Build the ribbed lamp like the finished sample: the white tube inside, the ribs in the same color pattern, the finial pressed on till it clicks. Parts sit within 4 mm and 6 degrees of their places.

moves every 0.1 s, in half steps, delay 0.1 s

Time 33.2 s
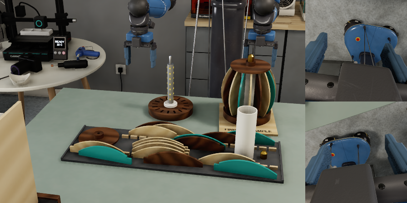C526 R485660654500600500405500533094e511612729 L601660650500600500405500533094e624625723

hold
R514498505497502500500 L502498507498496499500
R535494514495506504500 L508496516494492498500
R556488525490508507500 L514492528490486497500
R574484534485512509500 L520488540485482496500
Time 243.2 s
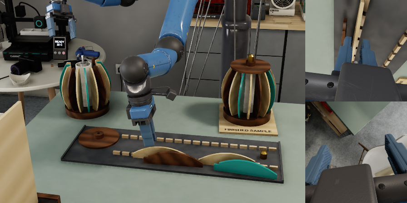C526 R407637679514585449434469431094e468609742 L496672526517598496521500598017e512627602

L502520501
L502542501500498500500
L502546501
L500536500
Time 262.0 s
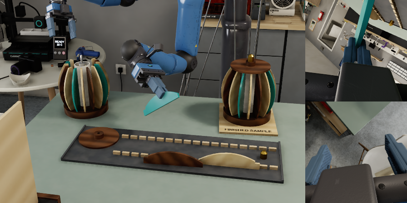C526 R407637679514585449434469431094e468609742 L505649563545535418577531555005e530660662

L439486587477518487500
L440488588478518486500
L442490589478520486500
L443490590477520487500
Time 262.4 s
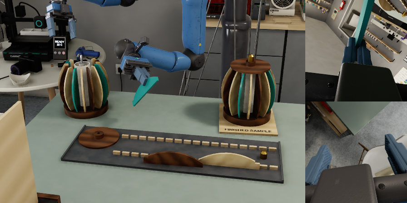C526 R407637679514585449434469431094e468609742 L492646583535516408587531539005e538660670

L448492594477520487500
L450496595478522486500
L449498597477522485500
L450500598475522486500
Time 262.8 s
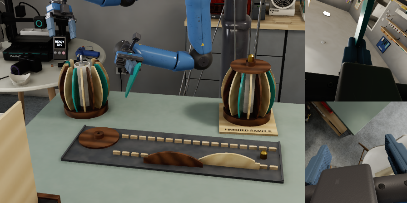C526 R407637679514585449434469431094e468609742 L480645604521497402594527519005e546659670

L449502597475522486500
L446502597475524486500
L443502597475524486500
L437504595474524485500
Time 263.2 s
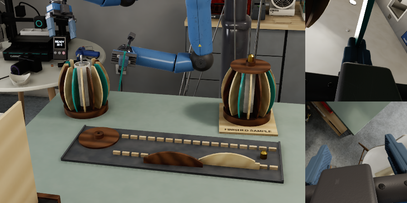C526 R407637679514585449434469431094e468609742 L469645625502478403598519498005e547659667

L426504587474524485500
L417504575475524486500
L413504557475522486500
L416506534479520489500
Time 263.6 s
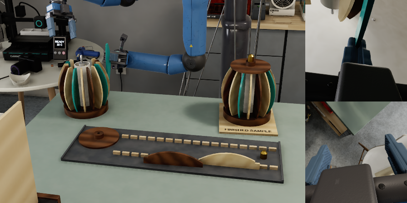C526 R407637679514585449434469431094e468609742 L454645643483461410598506479005e539660667

L439510491488514493500
L466514456
L482516451
L488514460
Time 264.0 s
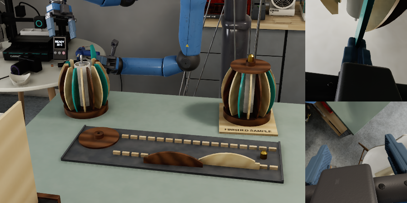C526 R407637679514585449434469431094e468609742 L442647640474454415596500471005e534660669

L491508478
hold
hold
hold
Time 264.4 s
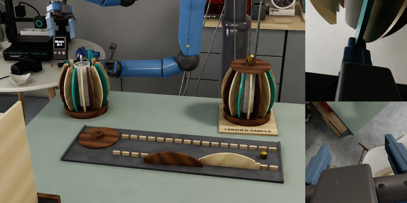C526 R407637679514585449434469431094e468609742 L441649636474455415596500471005e533660669

L496504492
L494510485500498500500
L496514489
L498516496
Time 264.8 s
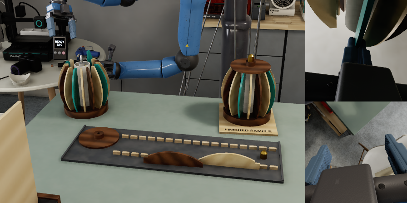C526 R407637679514585449434469431094e468609742 L440650634475455415596500472005e532660669

L500514500
L502512501
L502510501
L500508500
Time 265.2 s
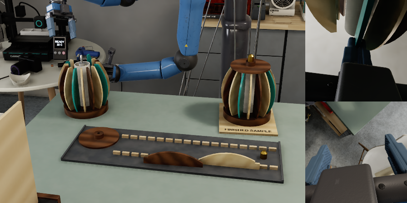C526 R407637679514585449434469431094e468609742 L440654634475454415596500472005e531660670

L500506500
hold
hold
hold
L503504500500502500500
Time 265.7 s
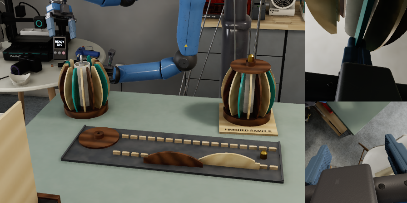C526 R407637679514585449434469431094e468609742 L440655634475455414596500472005e531660670

L504510498500506500500
L508508496500514500500
L514502495498522499500
L518502493498530499500
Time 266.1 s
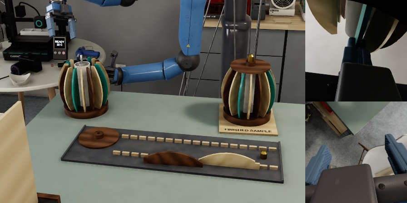C526 R407637679514585449434469431094e468609742 L441656634469454417594500465005e533660669

L519502492501536498500
L517502491501538498500
L515502491500534500500
L510502493500528500500
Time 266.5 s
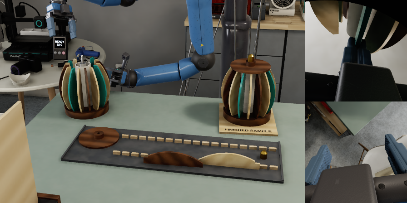C526 R407637679514585449434469431094e468609742 L445656631450454426583500444005e548659667

L505502496500520500500
L503502500501512498500
hold
hold
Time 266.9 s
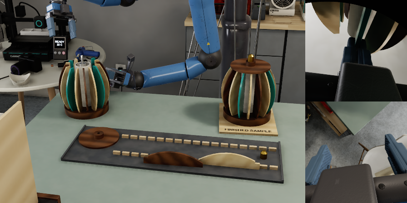C526 R407637679514585449434469431094e468609742 L446656631443454432577500436006e555658668

hold
hold
hold
hold
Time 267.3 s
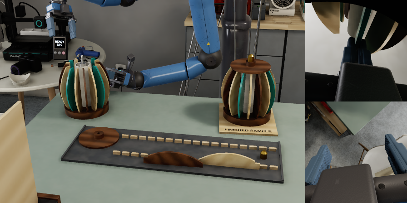C526 R407637679514585449434469431094e468609742 L446656631443454432577500436006e556658668

hold
hold
hold
hold
hold
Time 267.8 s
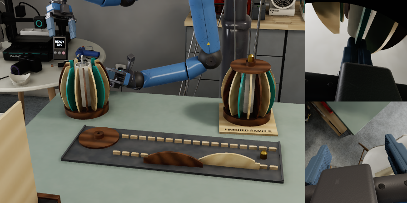C526 R407637679514585449434469431094e468609742 L446656631443454432577500436006e556658668

L500502500500504500511
hold
hold
hold
hold
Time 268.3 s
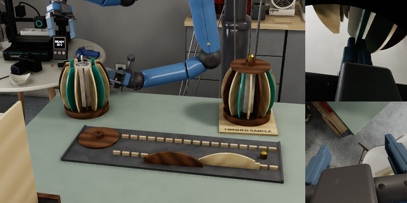C526 R407637679514585449434469431094e468609742 L446656631443454432577500436006e555658668

hold
L505498506
L517496521
L531494532503500500500
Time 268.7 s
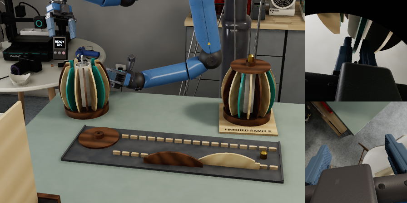C526 R407637679514585449434469431094e468609742 L446656631442454433576500435017e556658668

L545486527509494502500
L550478513514486505500
L546472490521478509500
L540468470525474509500
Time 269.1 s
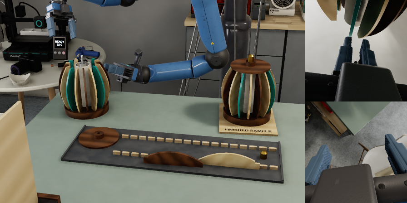C526 R407637679514585449434469431094e468609742 L455654636446458427579505438017e562656663

L535470461525474509500
L530474458525474509500
L527476452525474509500
L525480448525474509500
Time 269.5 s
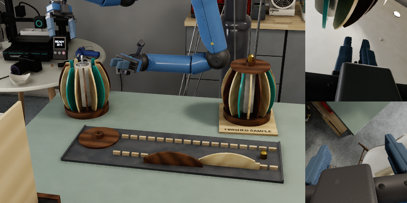C526 R407637679514585449434469431094e468609742 L463647628464471411588521457017e562656663

L521482446527474511500
L520486445527474511500
L521490443525474509500
L522492441527476508500
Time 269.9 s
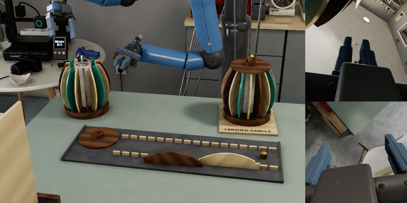C526 R407637679514585449434469431094e468609742 L468643616484488402592535481017e557657667

L525494438528476509500
L528498434527474511500
L534502430527474511500
L538506428527476511500
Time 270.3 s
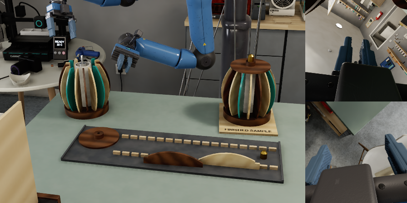C526 R407637679514585449434469431094e468609742 L474642602504508400590543507017e548659670

L546510424527476511500
L554512420528476509500
L559516419527478511500
L562520419527478511500
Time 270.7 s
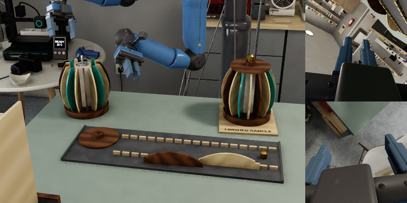C526 R407637679514585449434469431094e468609742 L483644585520530407583545532017e538660670

L566522417527476511500
L568522418529476512500
L569524420529478512500
L569524420527478511500
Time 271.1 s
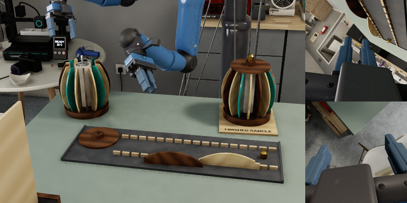C526 R407637679514585449434469431094e468609742 L498649567531551420571543555017e529659662

L571524421527478511500
L571524424527478511500
L570524425527480511500
L570524425527480511500
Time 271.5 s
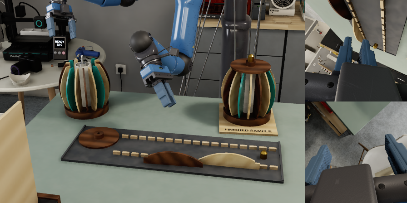C526 R407637679514585449434469431094e468609742 L513654550538569438557535574017e523656646

L572524426527478511500
L573522428527478514500
L572522429527480514500
L571522431527480514500
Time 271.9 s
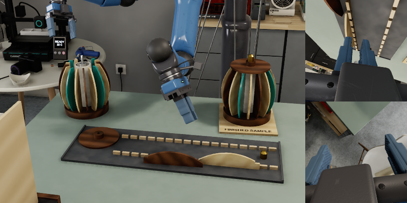C526 R407637679514585449434469431094e468609742 L529660533539583461541522588017e524648625

L569522437526480512500
L561522443524480511500
L546522457520484510500
L532520472514490508500
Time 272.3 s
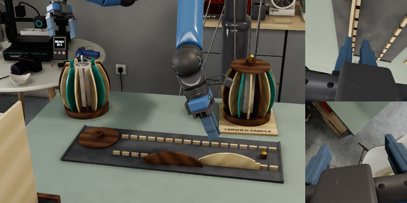C526 R407637679514585449434469431094e468609742 L544665519535592485526506596017e530633604

L517524485508494503500
L505524494
hold
hold
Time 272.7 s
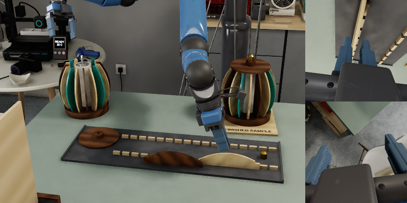C526 R407637679514585449434469431094e468609742 L548670515532594494520500598017e533626598

L500500500
hold
L500506500
L499526502
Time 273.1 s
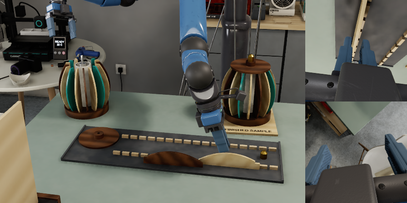C526 R407637679514585449434469431094e468609742 L548671514532594493520500598017e533626598

L499542502
L497542500
L500534500
L500518500
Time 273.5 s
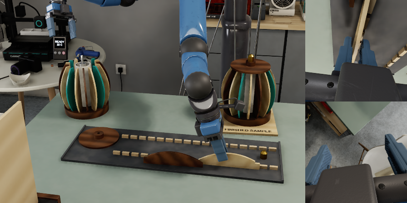C526 R407637679514585449434469431094e468609742 L548679515532594493520500598017e532627598

hold
hold
L502498501502500501483
hold
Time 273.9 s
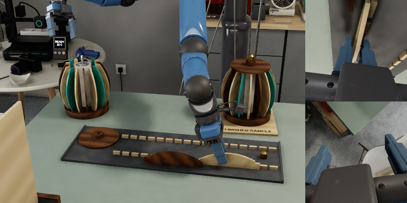C526 R407637679514585449434469431094e468609742 L548680515532594493520500598017e532627599

hold
hold
hold
hold
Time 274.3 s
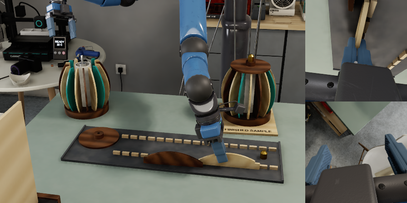C526 R407637679514585449434469431094e468609742 L548680515532595494520500598005e533626598

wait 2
L500476500
L499452502
L491442511495498504500
L483446525491494508500
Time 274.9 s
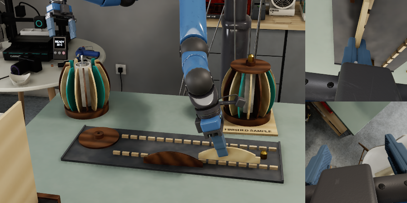C526 R407637679514585449434469431094e468609742 L548674515531595493520500598005e533626598

L469466544487486513500
L452486559481482518500
L444498570479480521500
L440498572480478523500
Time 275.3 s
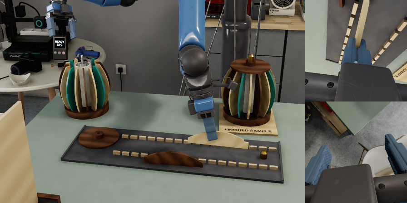C526 R407637679514585449434469431094e468609742 L539667525522596484509515599005e532636608

L438496574480476523500
L434494576480478523500
L433492577480478523500
L430488578482476524500
